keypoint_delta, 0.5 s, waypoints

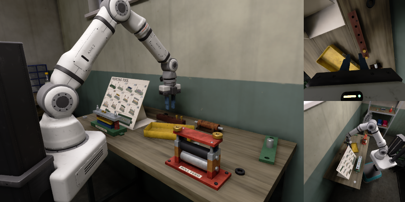R 85 292 984, -1 100 -1, 88 1 48, 26. Base. Camera 402, -1 25 97, 100 5 0

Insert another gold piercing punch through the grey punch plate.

R535513515502501501502500501 B500500500
